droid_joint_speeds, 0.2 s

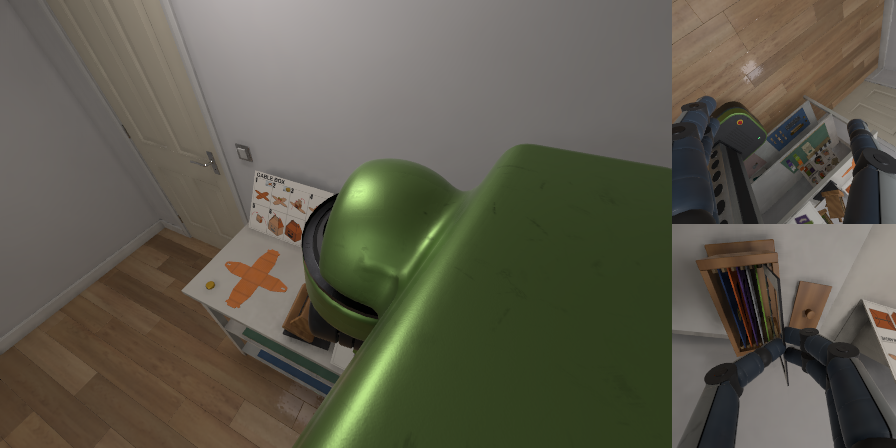R joints 84 17 97 -25 -96 -107, 122 -742 1078, 26 -11 -96, 91 35 20, 0, tips 0 -7 144, 12 5 146, -12 6 146. L joints 72 20 72 70 -110 87, 369 591 1026, 38 -33 -86, 70 -51 50, 126, tips 0 75 145, 12 -74 147, -12 -74 147. Torso joints 808. Base. Head -67 46. Camera 64 -74 1816, 28 -64 -72, -92 -40 0

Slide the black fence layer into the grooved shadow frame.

[0.02, -0.01, -0.04, 0.04, 0.04, 0.01, 1.00, 0.000, 0.000, 0.000, 0.000, 0.000, 0.000, 0.000, 0.000, 0.000, 0.00, 0.00, 0.00, 0.00, 0.00, 0.00, 0.00, 0.000, 0.000, 0.000, 0.000, 0.000, 0.000, 0.000, 0.000, 0.000, 0.000, 0.000, 0.000, 0.00, 0.00, 0.00]
